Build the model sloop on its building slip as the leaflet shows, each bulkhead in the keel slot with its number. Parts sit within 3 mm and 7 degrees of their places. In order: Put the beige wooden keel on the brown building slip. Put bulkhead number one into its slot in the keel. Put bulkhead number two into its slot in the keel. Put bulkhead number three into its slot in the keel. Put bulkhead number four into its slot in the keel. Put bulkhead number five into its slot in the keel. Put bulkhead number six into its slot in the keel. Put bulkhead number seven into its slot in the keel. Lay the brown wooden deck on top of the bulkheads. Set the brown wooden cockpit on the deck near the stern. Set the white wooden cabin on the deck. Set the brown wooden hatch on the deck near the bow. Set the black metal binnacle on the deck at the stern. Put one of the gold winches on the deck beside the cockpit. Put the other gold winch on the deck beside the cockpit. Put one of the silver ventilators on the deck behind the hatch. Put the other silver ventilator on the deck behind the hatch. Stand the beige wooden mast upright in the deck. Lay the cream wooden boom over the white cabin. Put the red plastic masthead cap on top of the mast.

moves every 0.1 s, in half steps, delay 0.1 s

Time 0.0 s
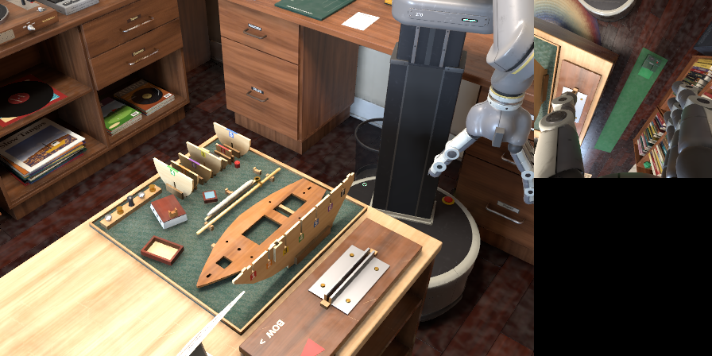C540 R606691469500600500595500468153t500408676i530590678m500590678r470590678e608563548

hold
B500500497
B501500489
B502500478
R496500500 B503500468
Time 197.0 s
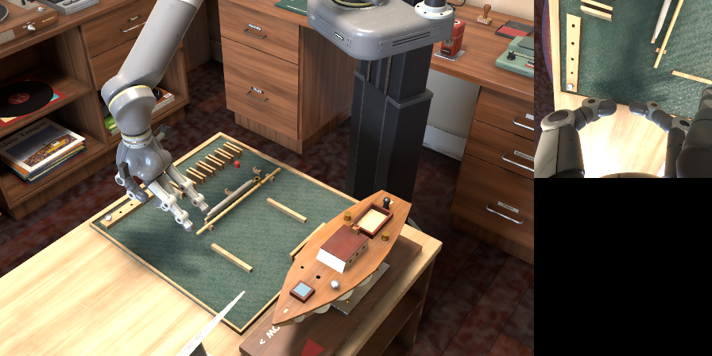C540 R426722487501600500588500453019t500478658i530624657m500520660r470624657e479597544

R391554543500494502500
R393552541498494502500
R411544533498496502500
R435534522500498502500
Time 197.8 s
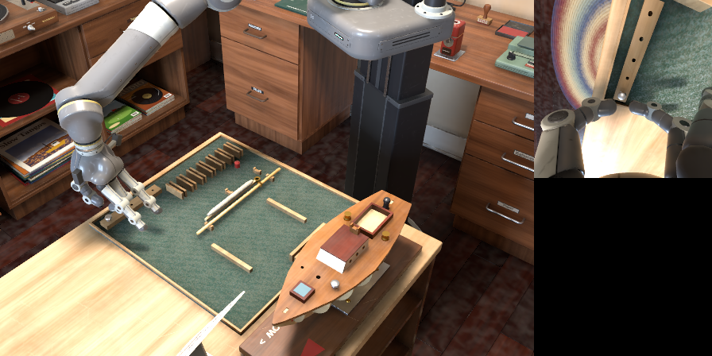C540 R401735498500600500591500458019t500478658i530624657m500520660r470624657e470623550

hold
hold
hold
hold
hold
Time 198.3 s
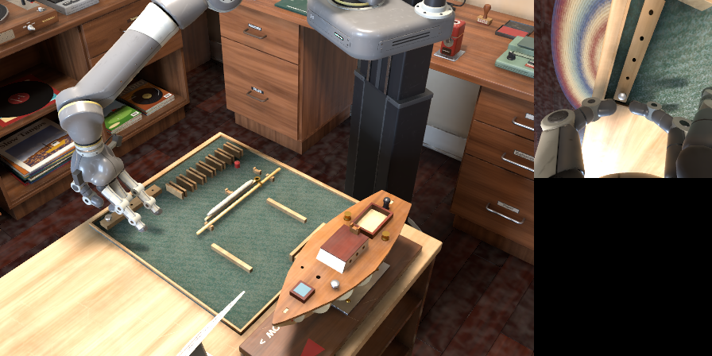C540 R401735498500600500591500458019t500478658i530624657m500520660r470624657e470623549

hold
R494506496
hold
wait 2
R494526496
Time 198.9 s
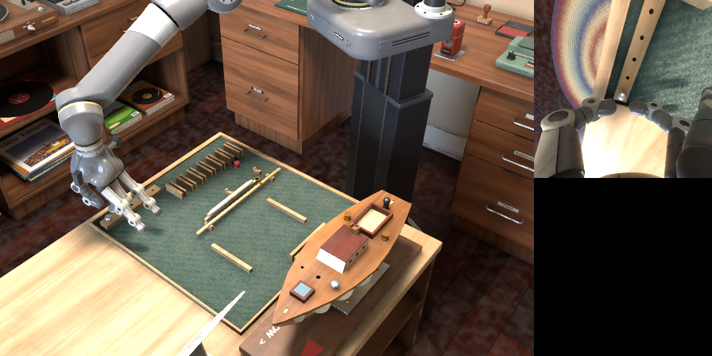C540 R400735498500600500591500458019t500478658i530624657m500520660r470624657e470624549

R494546496
R494544498
R492524496
hold
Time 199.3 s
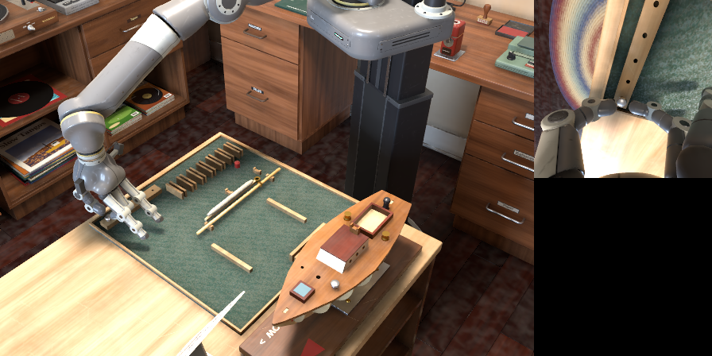C540 R400742498500600500591500458019t500478658i530624657m500520660r470624657e470631549

hold
hold
R494506498
hold
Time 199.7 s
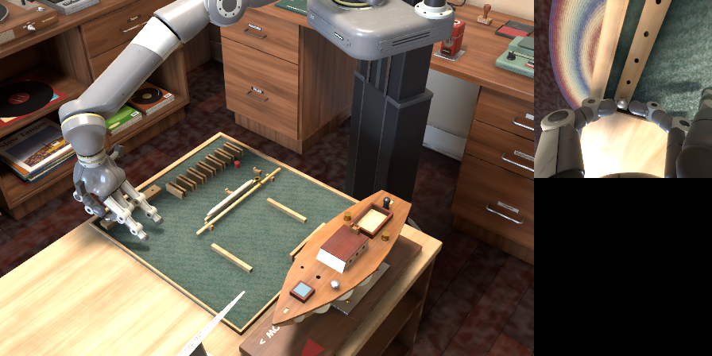C540 R400743498500600500591500458019t500478658i530624657m500520660r470624657e470631549

hold
Rt500505500m500495500
R494506496
Rm500495500
Rt500504500m500495500
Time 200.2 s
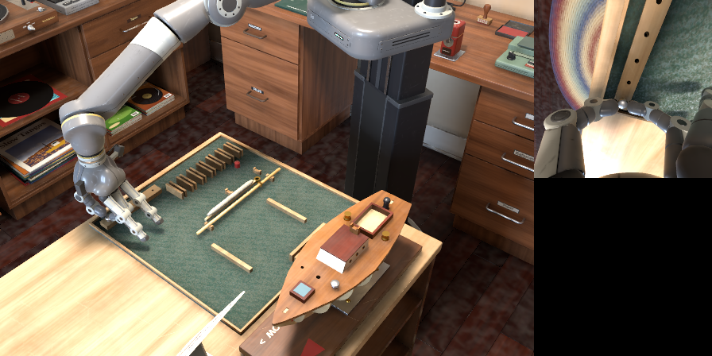C540 R400743498500600500591500458010t500482658i530624657m500515660r470624657e470631549

Rt500498500m500499500
Rt500500499i500498502m500497498r500498502
Ri500493506m500496497r500495504
R494506498t500503499i500493506m500496498r500493506
Ri500493506r500492506
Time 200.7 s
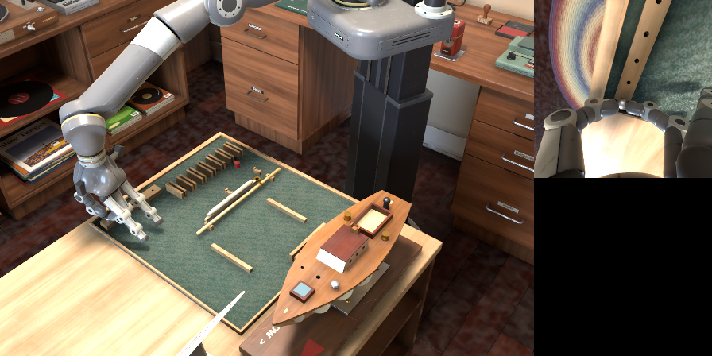C540 R400743497500600500591500458009t500482657i530620661m500514659r470621660e470631549

Ri500493505r500493505
R494504496t500502499i500495503r500492505
R494500496r500494504
R494494496i500495503r500496503
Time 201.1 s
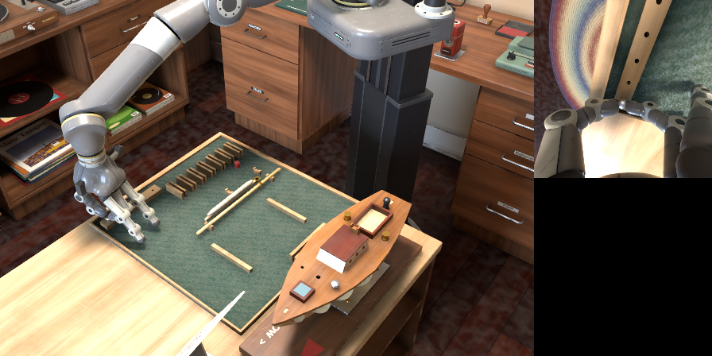C540 R400743498500600500591500458009t500482658i530612667m500514660r470612666e470631549

R500490494500502498500i500493504r500497503
R527484479500516498500r500496503
R557480462502532500500
R582474446502550500500
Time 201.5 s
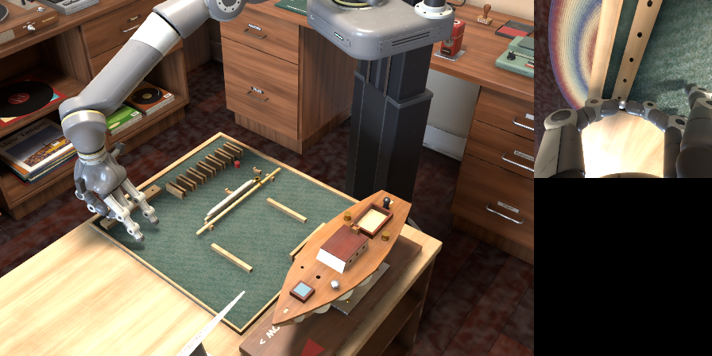C540 R405739495500600500587500450009t500482658i530606670m500514660r470607670e472622546

R594470443500564498500
R596468441500570498500
R596470443502570500500
R598470441502570498500
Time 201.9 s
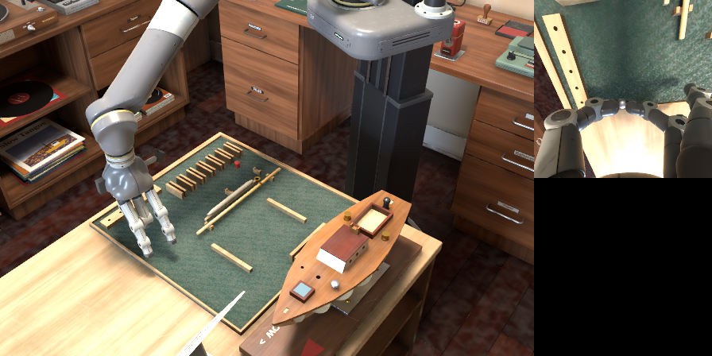C540 R426732482500600500554500416009t500482658i530606670m500514660r470606670e483605537

R598470441500570498500e577432452
R598470441500570498500e581438454
R598468441500570498500
R598468441502570498500
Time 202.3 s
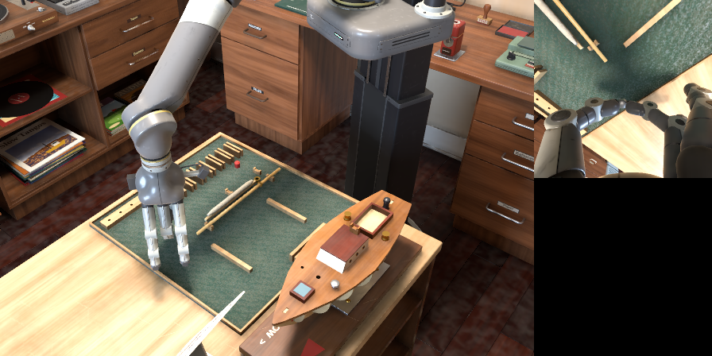C540 R448724469500600499502499400009t500482658i530606670m500514660r470606670e498594526

R598470441502570498500
R598470441502570498500
R598470441500570500500
R598470441500570500500
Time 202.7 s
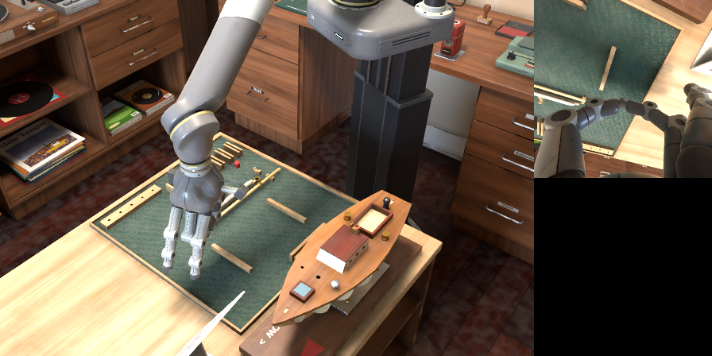C540 R470717456500600500450500413009t500482658i530606670m500514660r470606670e516589519

R598472441500570498500
R598472439500570498500
R600474441502570500500
R600476441502570500500
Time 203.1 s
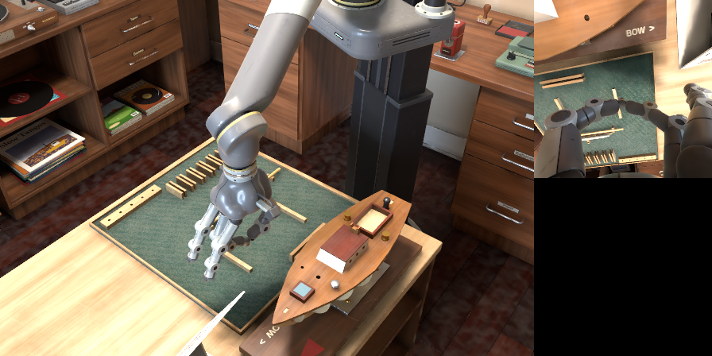C540 R492710444500600500413500452009t500482658i530606670m500514660r470606670e534588513

R598482441500566500500
R577496452500552500500
R553508468500536500500
R523512483500518500500
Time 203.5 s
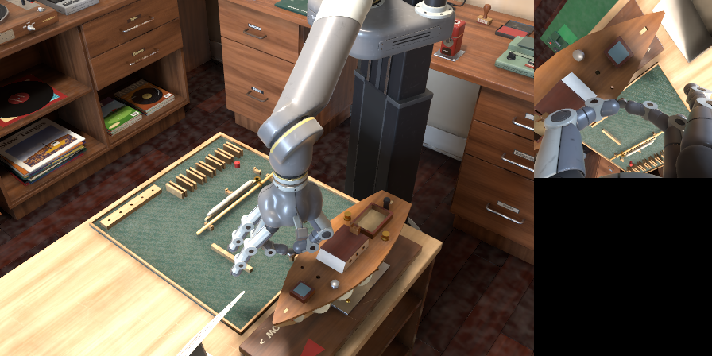C540 R511707432500600500400500494009t500482658i530606670m500514660r470606670e547592510

R504510494
R496508498
R496506498498500498500
hold
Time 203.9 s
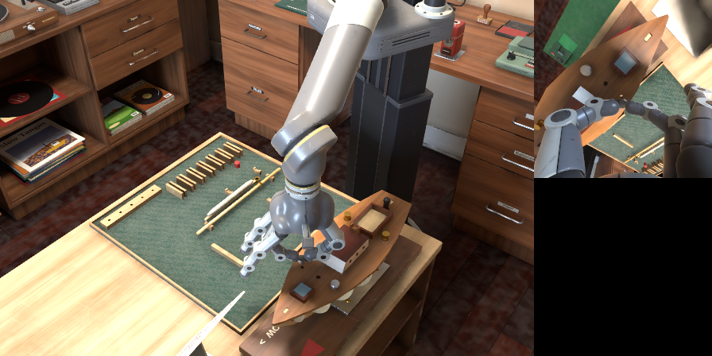C540 R513708431500600500400500499009t500482658i530606670m500514660r470606670e547593509

hold
hold
hold
R498502500
R500502500
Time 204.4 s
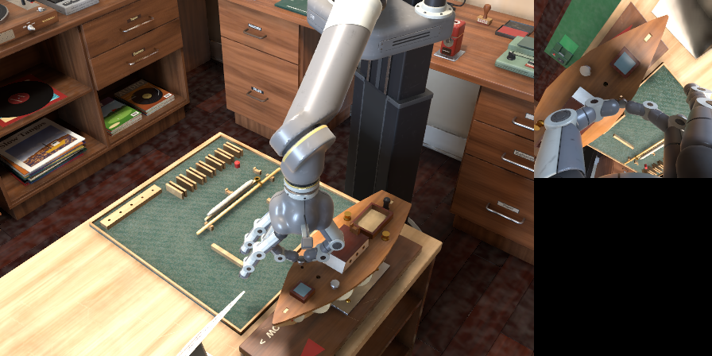C540 R513708431500600500400500500009t500482658i530606670m500514660r470606670e547593509

hold
hold
hold
R498506500
R500512500
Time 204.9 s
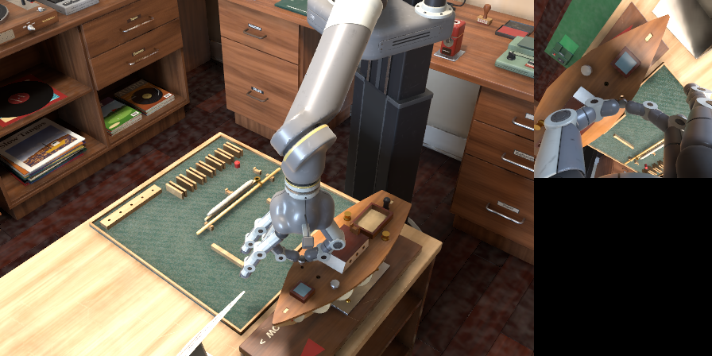C540 R513708431500600500400500499009t500482658i530606670m500514660r470606670e547593509

R500514498
R498510498
R498506498
R498506498m500497499
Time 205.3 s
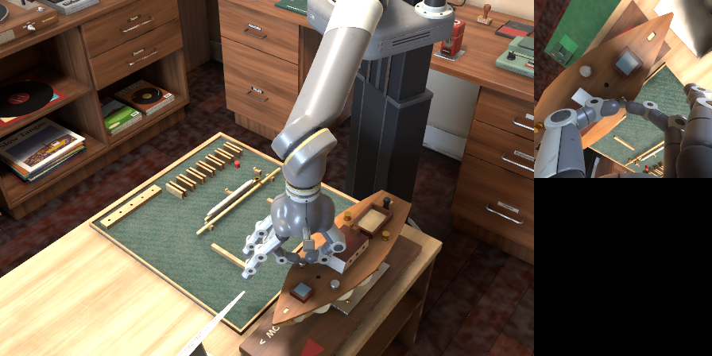C540 R514710431500600500400500499009t500482658i530606670m500514660r470606670e547594509

R498506498
R496506498
R496506500
hold
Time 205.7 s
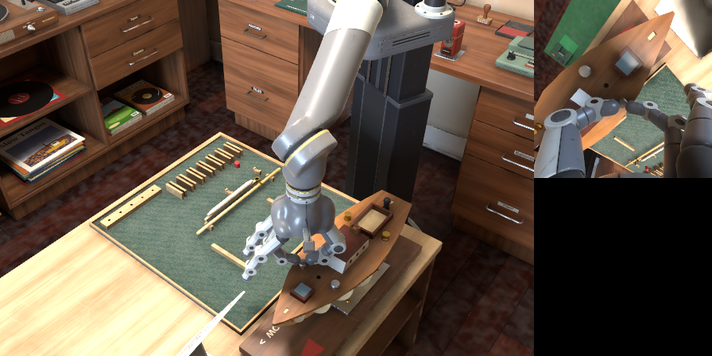C540 R514711431500600500400500499009t500482658i530606670m500514660r470606670e547594509

R498504498
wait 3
Rt500501499m500499499
R498504498t500499500m500499500
Rt500498500m500502500
Rt500497500m500503500
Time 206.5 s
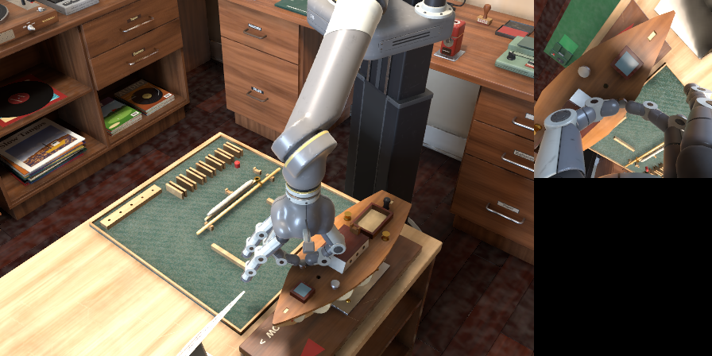C540 R514711431500600500400500499009t500482658i530606670m500514660r470606670e547595509

Rt500496500m500505500
R496496500t500497500i500503498m500504500r500503498
R496480500t500499500i500511493m500503500r500511493
R496466504500502498500i500514490r500514490e520466513
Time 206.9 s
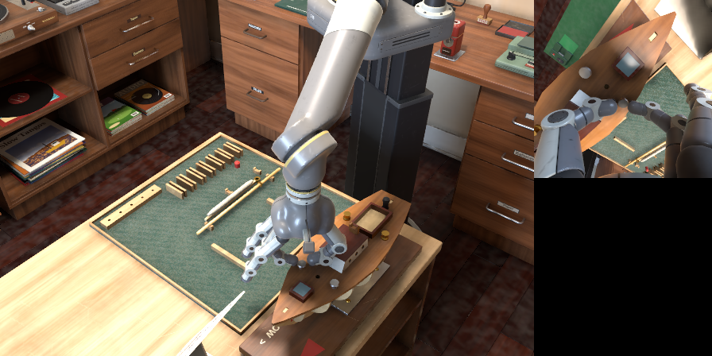C540 R514710431500600500400500499017t500478658i530607669m500518660r470608669e547593509

R485472532500506500500i500513491r500512491e523450521
R472492565502512504500i500508494r500508493e523436529
R463510591502518508500i500505496r500505496
R459524605502524510500
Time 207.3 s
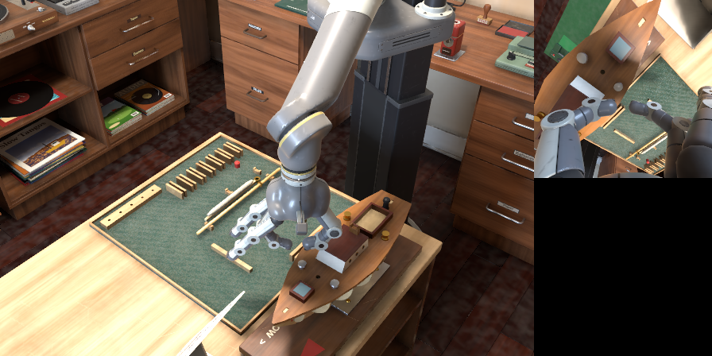C540 R510706441498600500400498506018t500478658i530622659m500519660r470622659e550583514

R457532609502526510500i500502498r500501499
R457536607504526510500
R455538605504526510500
R457538605504526510500r500501499
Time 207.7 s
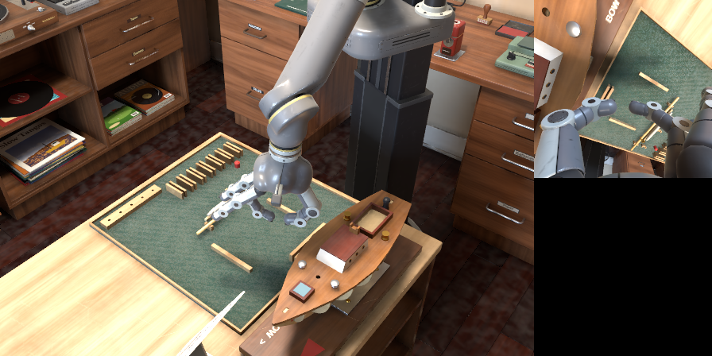C540 R501712465491600502404491526018t500478658i530624657m500519660r470624658e552576517

R457538607506526510500
R457540607506526510500
R457542605506526508500
R457544605506526508500
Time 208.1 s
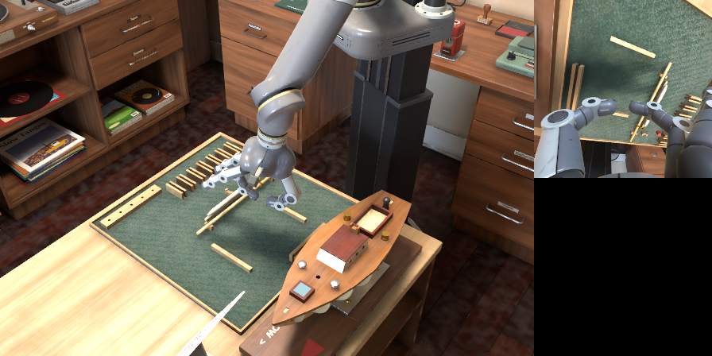C540 R492720489485599507412483544018t500478658i530625657m500519660r470624657e550576518

R457548603508526510500
R459550597508524510500
R468546573506520506500
R479540549504514504500
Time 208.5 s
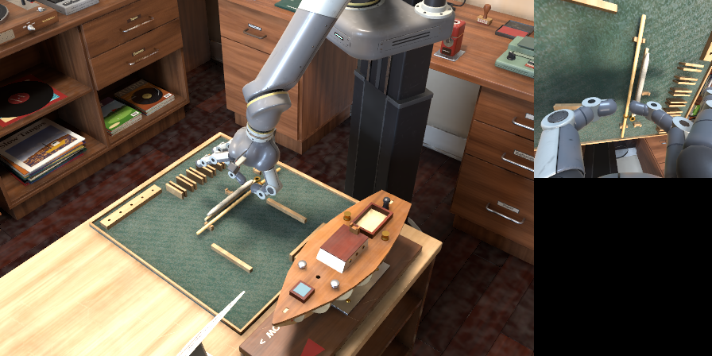C540 R483730511481597515423476559018t500478658i530625657m500519660r470624657e545582515

R489528524
R496516506
hold
R498506498
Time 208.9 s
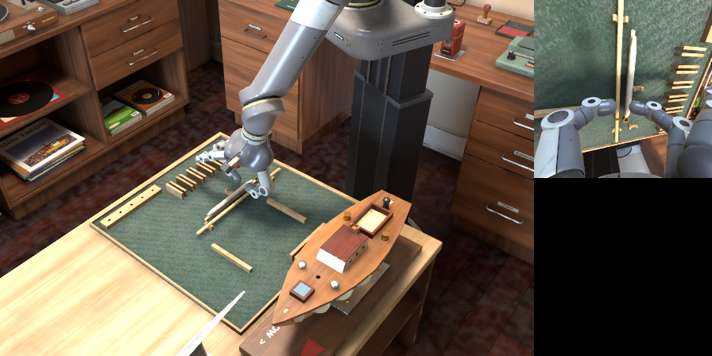C540 R481735516480597517426474562018t500478658i530625657m500519660r470624657e543584513

hold
hold
hold
R498532498t500501500i500499501m500498499r500500501
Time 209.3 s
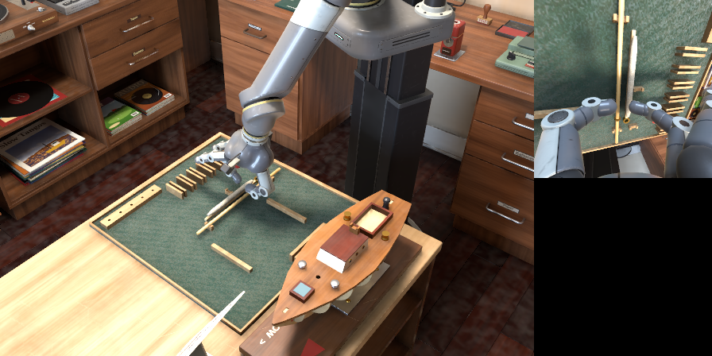C540 R481735516480596517426474562018t500478658i530625657m500519660r470624657e543585513

R498560498t500502499i500495505m500496498r500494505
R498552500t500501500i500500501m500499500r500499501
R498526500498500500500i500501499m500501501r500502498
R498508500r500505496
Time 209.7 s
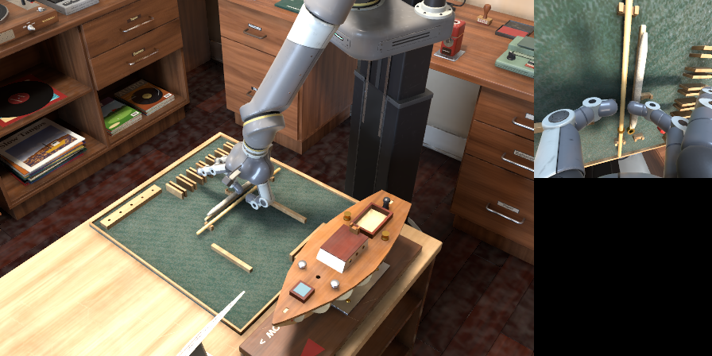C540 R481744516480597517426474562015t500479657i530623659m500518659r470620661e540591511

Ri500503497r500505496
R498504498
hold
Rt500504500i500503497m500496500r500501499
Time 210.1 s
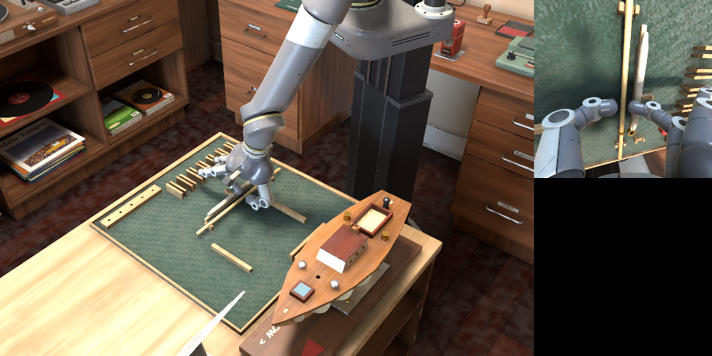C540 R481744516480597516426474562016t500479658i530622659m500518660r470624658e539591511

Rt500505500m500495500
R498506498m500495500
Rt500504500i500503497m500495500
Rt500503500m500495500
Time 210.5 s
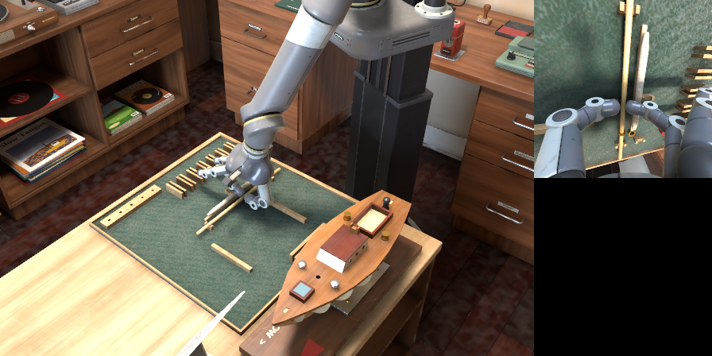C540 R481745516480597516426474562006t500484658i530621660m500513660r470623659e539592511

Rt500503500m500495500
Rt500504500m500501500
Rt500504500m500502500
Rt500500499m500498499
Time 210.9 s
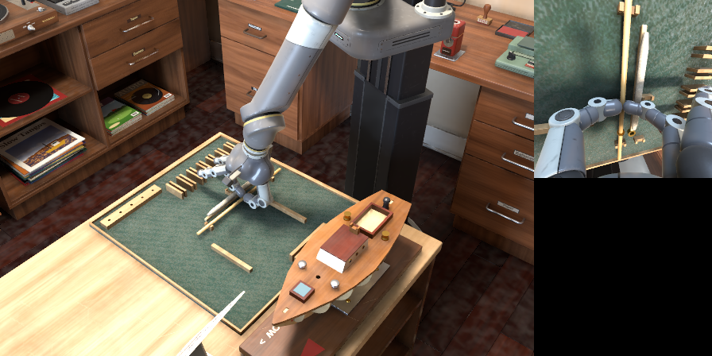C540 R481745516480597516426474562001t500488658i530621660m500512660r470623659e539591511

R498498500t500500499i500502498m500493498r500500499
R498492500i500498501m500492497r500496503
R498486500t500503498i500496503m500493497r500494505
R498478496t500505497i500495504m500493496r500495504
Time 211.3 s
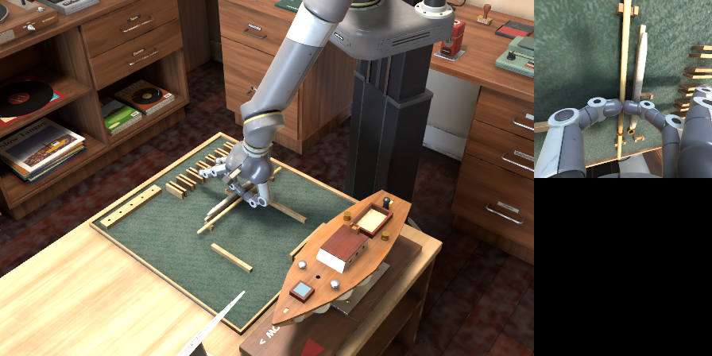C540 R481742516480597516426474562000t500486658i530615665m500509660r470615665e540590511

R504454484492494504500i500496503m500492496r500496503
R515432468482488509500i500497502r500496503
R525420451472482515500i500498502r500497502
R532422437465476519500
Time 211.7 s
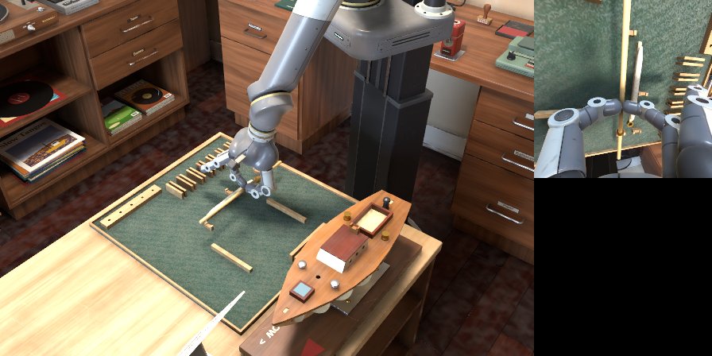C540 R485729509473596502422477559000t500486658i530608670m500509660r470609669e541574520

R534424425461474519500
R534426419457474517500i500498501r500498501
R537426415456474515500i500496502r500497502
R539428411454472515500i500495503r500497502
